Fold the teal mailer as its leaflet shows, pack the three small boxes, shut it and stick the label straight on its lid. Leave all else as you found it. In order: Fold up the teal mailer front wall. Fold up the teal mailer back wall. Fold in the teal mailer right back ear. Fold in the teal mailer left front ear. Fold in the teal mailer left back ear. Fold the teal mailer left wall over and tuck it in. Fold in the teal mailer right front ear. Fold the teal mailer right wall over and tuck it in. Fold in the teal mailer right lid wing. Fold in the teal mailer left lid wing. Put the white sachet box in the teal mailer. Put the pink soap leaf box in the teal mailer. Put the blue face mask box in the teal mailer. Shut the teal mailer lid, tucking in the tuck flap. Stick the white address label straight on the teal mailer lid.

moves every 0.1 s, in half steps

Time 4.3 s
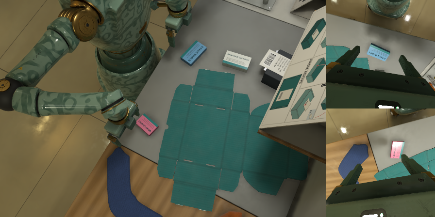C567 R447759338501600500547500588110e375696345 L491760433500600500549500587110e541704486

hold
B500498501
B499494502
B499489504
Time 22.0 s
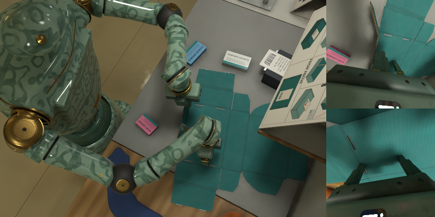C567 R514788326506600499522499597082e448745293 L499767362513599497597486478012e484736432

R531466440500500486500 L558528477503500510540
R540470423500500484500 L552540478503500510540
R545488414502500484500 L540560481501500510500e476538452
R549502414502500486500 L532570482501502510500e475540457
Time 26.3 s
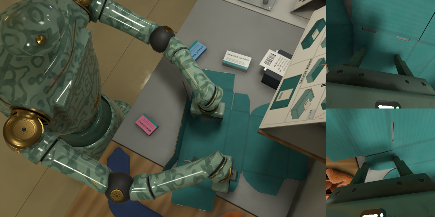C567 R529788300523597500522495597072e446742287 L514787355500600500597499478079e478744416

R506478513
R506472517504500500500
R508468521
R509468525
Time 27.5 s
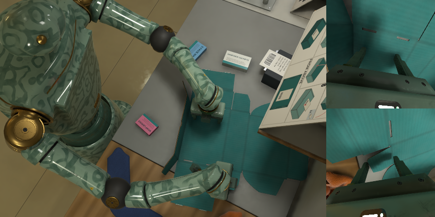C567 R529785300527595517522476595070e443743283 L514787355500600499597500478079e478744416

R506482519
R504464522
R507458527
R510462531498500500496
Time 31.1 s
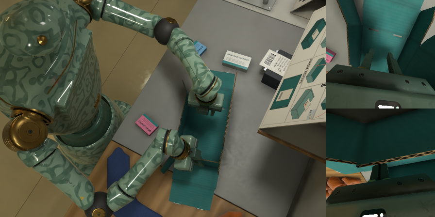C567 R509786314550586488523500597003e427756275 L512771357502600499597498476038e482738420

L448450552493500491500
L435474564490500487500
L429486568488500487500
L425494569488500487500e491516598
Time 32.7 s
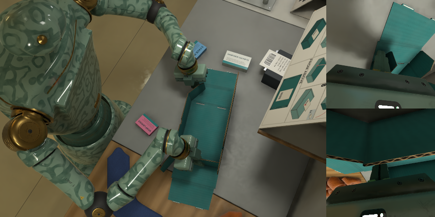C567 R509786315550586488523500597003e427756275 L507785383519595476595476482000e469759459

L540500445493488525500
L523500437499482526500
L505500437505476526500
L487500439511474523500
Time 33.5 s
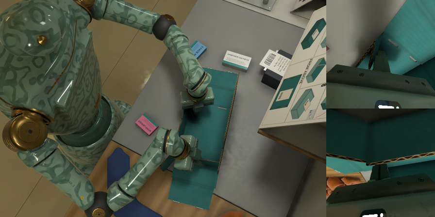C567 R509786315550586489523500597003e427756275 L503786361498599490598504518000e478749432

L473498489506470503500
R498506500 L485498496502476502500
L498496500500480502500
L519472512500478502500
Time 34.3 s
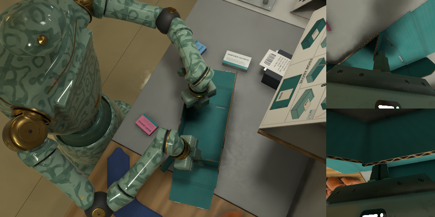C567 R509786315550586489522499597002e427756275 L506778363498600491590506544000e482741433

L500500500
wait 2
L498498500
hold
L498498500
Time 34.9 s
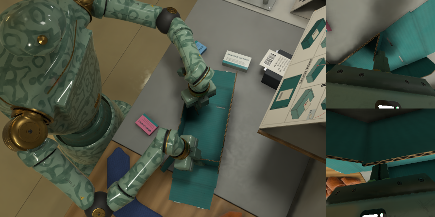C567 R509786315550586489522499597002e427756275 L506778363498600491590506544000e482741434

hold
hold
hold
L511468509490492501500e502496516
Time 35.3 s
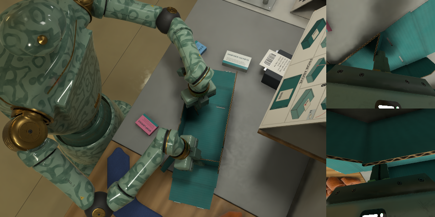C567 R509786315550586489522499597002e427756275 L506777364498600491589506544000e482741434

L526440517478482504500
L535440528475476507500
L540460536474478505500
L548480547474478505500
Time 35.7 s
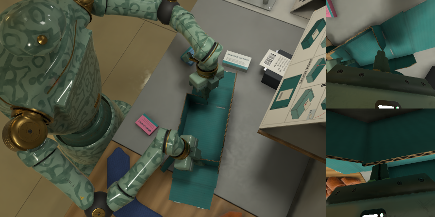C567 R509786315550586489522499597002e427756275 L514766370497596472581518556000e483740443

L555498556474478505500
L557504560474478505500e480532551
L555506562474478505500e477532545
L555508560474478505500
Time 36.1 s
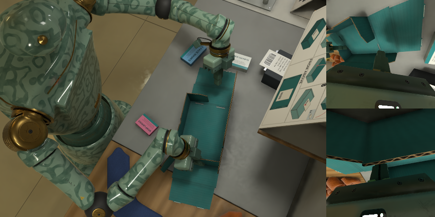C567 R509786315550586489522499597002e427756275 L526766383499589454570533563000e479746453

L557508556474476505500
L556514534474478505500
L557522510474478505500
L556532483474478505500
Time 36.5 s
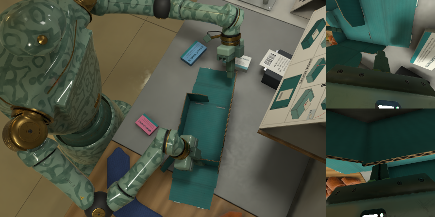C567 R509786315550586489522499597002e427756275 L539770389505578438558549566000e476749457

L552534464476478505500
L531534440485478508500
L506530431493480511500
L480520452501480512500
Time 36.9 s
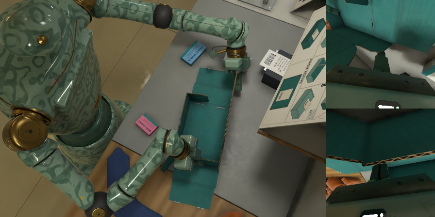C567 R509786315550586489522499597002e427756275 L544777377509572432544559568000e476753448

L466512484510480513500
L456504501517480510500
L450502502521482508500
L445498490523482507500
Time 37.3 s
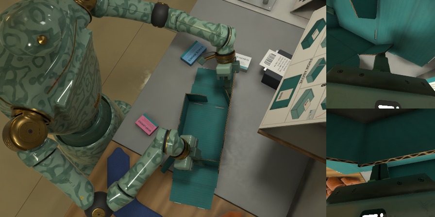C567 R509786315550586489522499597003e427756275 L534778377513581443529552580000e474755451

L445498478525482505500e501502494
L452498463526490501500
L458498450526498497500
L472496447523500493500
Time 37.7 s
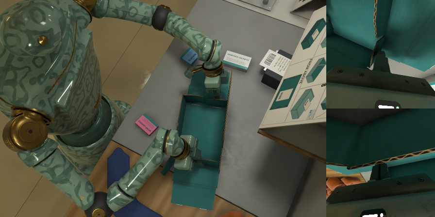C567 R509786315550586489522499597003e427756275 L524778369517590460523536591000e475754447

L484496445519500494500
L498498444514500496500
L510500443510502499500
L523500451
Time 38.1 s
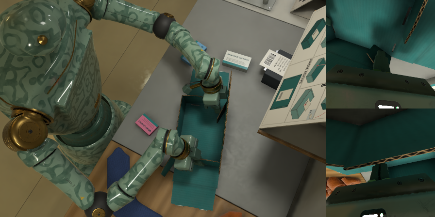C567 R509786315550586489523500597003e427756275 L524778359519593469524526594000e478750434

L526498463
L518498480
hold
hold
hold
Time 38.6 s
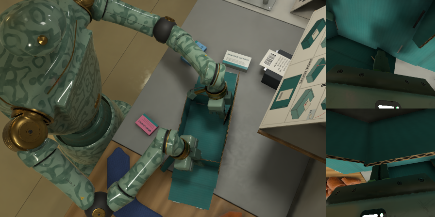C567 R509786315550586488523500597002e427756275 L528778354519593469524526594000e479747428

hold
L485484528500502504500
L472464554497504508500
L467442560491504513500
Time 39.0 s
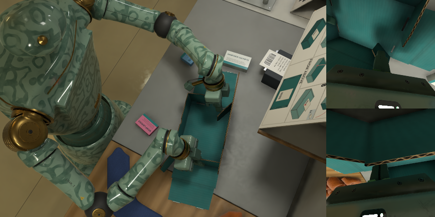C567 R509786315550586489523500597002e427756275 L524773361515593467525528593000e480748434

L470434554486506516500
R498504500501500506500 L485452566484506516500
R500500500503500508500 L502480586484506516500
R500500500505500506500 L511500597484504516500e482512574
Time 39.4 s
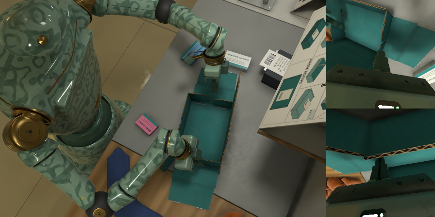C567 R509786315548587489523499597002e428755275 L522765376504590457525541588000e480746449

R500502500508500501500 L511510597486504516500e475514567
R498504500512500499500 L509518596486506516500e475514563
R498504500512500499500 L509522594486506516500e475510561
R498504500512500499500 L507526594485504514500e474508555
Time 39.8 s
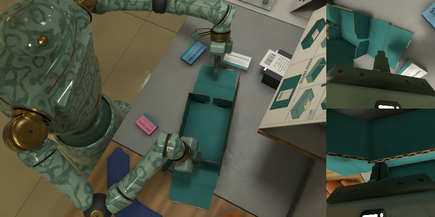C567 R509786314549587495523493597002e426756274 L524769396492585447523553582000e475749463

R498504500512500499500 L506528592485504514500e473506547
R498504500510500499500 L505542580487504514500e476512533
L505556562487504512500e478520517
L502562534491502507500
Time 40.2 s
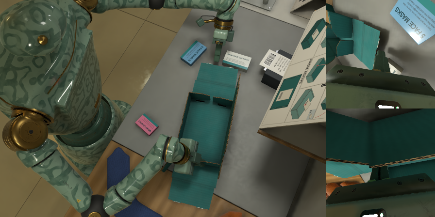C567 R509786314550586498523488597002e425756273 L526778412484578439520563575000e469752470

L497558510494500503500
L498536498
hold
L500500500
hold
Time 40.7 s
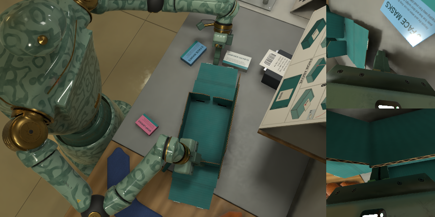C567 R509786314550586498523488597002e425756273 L526785412483577438520564574000e467755469

L498498496
L493498475
L489496455
L490486463
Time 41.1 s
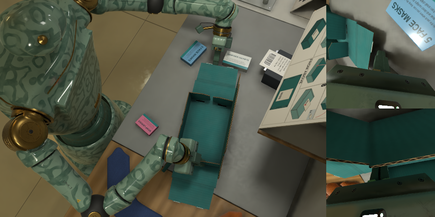C567 R509786314550586498523488597002e425756273 L524784407483577438520564574000e467756468

L496468480
R498504500496500502500 L496446482
R498504502489500505500 L495432472
R500504502485498506500 L495428458
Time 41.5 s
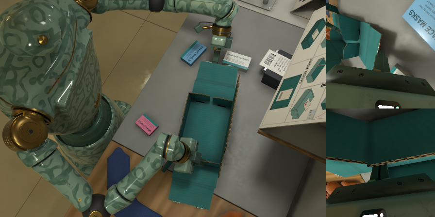C567 R509786314549587495523493597002e426756274 L523774403484577438520564574000e470752468

R500504502487498506500 L498432450500500500500e527476473
R498504500491498505500 L499440440506500497500
L498450434514500496500
L496460428521500494500
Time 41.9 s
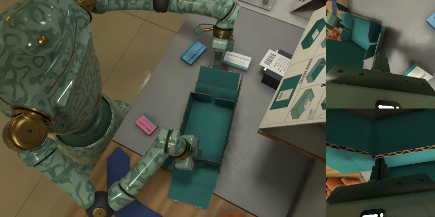C567 R509786315548587489523500597002e428755275 L523762390484580442521560577000e477746461

L496470426525500493500
L495478424527500493500
L496488426527500491520
R498504500500500502500 L493500442527500491500
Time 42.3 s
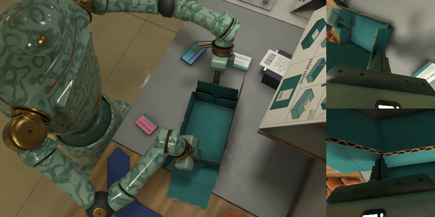C567 R509786315548587489523500597002e428755275 L521758375489591459523542588015e484736447

L491510461527500493530
L493520477525500493500
L494526483525500491521e501496460
L497532488527500491500
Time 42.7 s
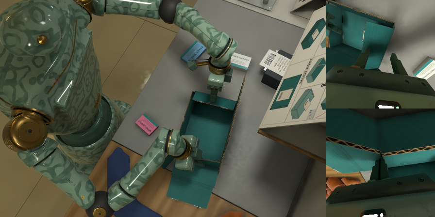C567 R509786315548587489523500597002e428755275 L520762368494597478525523594065e486732437

L497532492527500493510
L498532496527500493500
L498534496525500493485
L495542489515500492500
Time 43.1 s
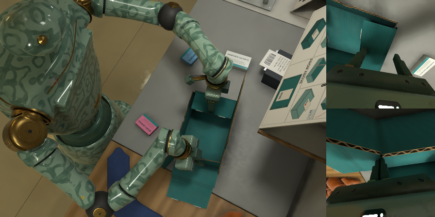C567 R509786315548587489523500597002e428755275 L520768366500600498526502597071e486731429

L494548487503502490481
L498554496496502486500
L498556504494500481492
L501556508494500479500
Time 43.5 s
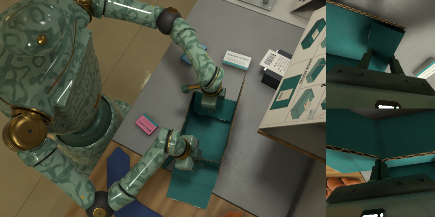C567 R509786315548587489523500597003e428755275 L520778366511599498526500597045e483738431

L499554506494500479496
L501536508496500486500e484538520
L501516508499500494487
L503502512
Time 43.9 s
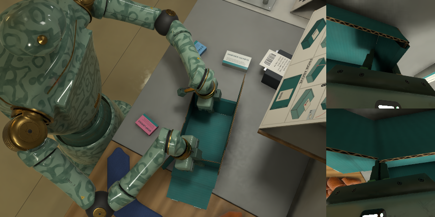C567 R509786314548587489523500597003e428755275 L520785367520598495526500597033e480746435

L503500512500500500490
L503498512500500500490
L501496510504500500490
L501494508504498500490
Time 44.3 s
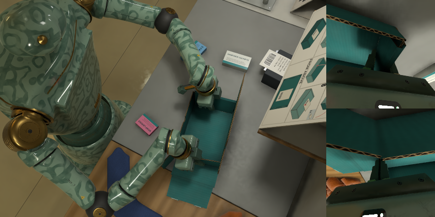C567 R509786315548587490523499597002e428755275 L520785369520598493527501596024e480746437

L500494504504498500490
L502496502504498500490
L500498500502500500490
L500500500502500500491
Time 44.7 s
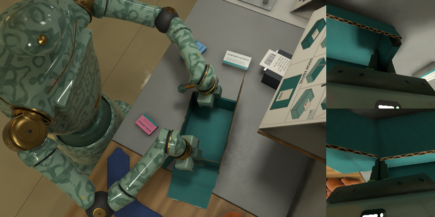C567 R509786315548587490523499597003e428755275 L520784369521598493527501596014e481746438

L500500500502498502493
L500498498502498502494
L500498498502498500495
L498498496502498500495
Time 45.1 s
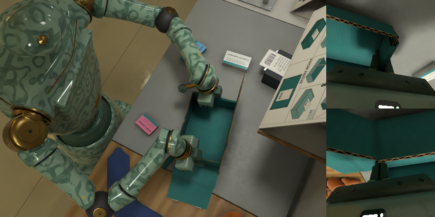C567 R509786315548587489523499597003e428755275 L520784370520598494527500596010e481745438

L498498498502498500495
hold
L500500498500496498506
L502500498497496488500
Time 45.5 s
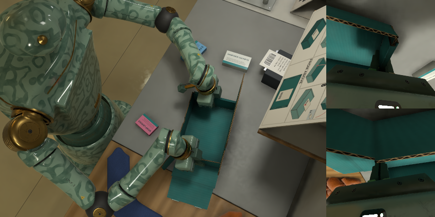C567 R509786314548587489523499597003e428755275 L520784370521598494527500596010e481745438

L504500496495498476500
L506500495495498470506
R498502502 L506500497494498468500
L504502498492498469506
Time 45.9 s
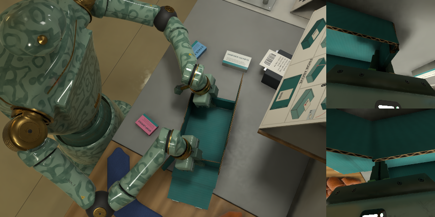C567 R509786314547587489523500597003e428755275 L521784369537592489527501596010e479749442

L504506498494498468500
L502510498498498480500
L500512500
L500516500
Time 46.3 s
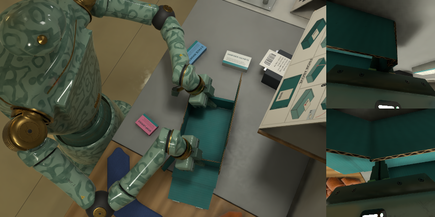C567 R509786315547587489523500597002e428755275 L522784369549586486527501596010e477752445

L500518500
hold
hold
hold
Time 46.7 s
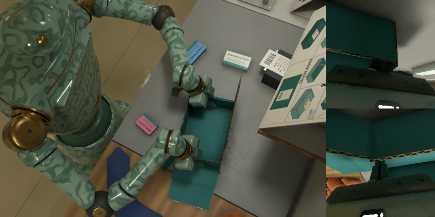C567 R509786315547587489523500597002e428755275 L522785369549586486527501596010e477752445

R498498502500500500520 L500514500502498498490
R496490504500500502500 L500512502
R488470515505500506500 L497512512
R479448527509500507500 L495512525
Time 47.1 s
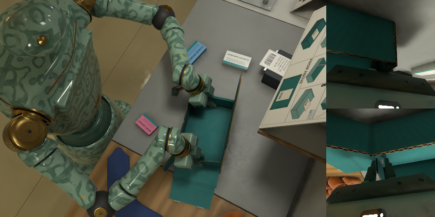C567 R507782317545589491523498597023e429754275 L521785370549586486526501597009e477752445

R472434539511502511500 L492512539
R471430546514502513500 L491512545500498498500
R491442529519500512500 L490512550
R515464508523498511478 L490512551502498496500
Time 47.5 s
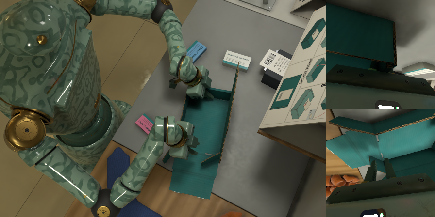C567 R504769323539592502524488596022e435748276 L519785379549586487524501597009e475752453

R534484494525496509500 L490512551
R541496487525496507500 L492512549502498496500
R542512483525496505500e499518512 L493512541
R540526481523496503500 L495512531
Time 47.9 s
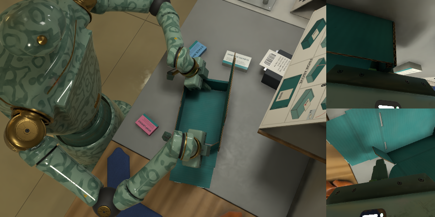C567 R512770321533592520522472593000e436748277 L517785388549586488523501597009e473752462

R527548491516498502500 L498512518
R513558505508500499500
R484544520498500498500
R461518533490500501500
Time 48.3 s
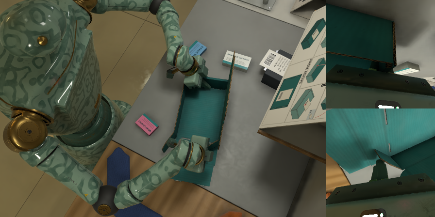C567 R512779322532592524521468592000e433754280 L517785389549586488523501597009e472752464

R457502549486500504500
R469500562486500504500
R488500568488500503500
R503500564490500503500e533496547
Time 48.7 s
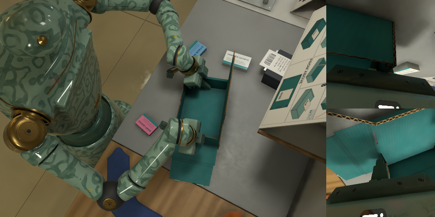C567 R507779335530594515522477595000e436754283 L517785389549586488523500597009e472752464

R523500560
R536500552498500500500
R547498539
R545498525
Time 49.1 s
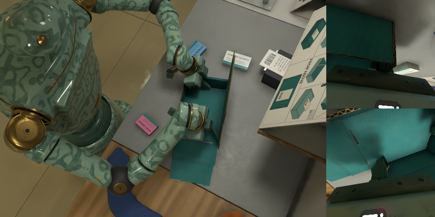C567 R515779345529595513522479595000e444752294 L517785389549586488522500597009e472752464

R529498511
hold
hold
hold
hold
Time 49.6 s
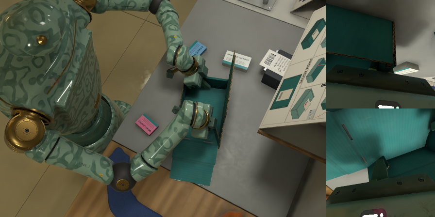C567 R517779346530594514522479595000e446751297 L517785389549586488522500597009e472752464

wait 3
R502498502
hold
hold
R500500500
R498498498
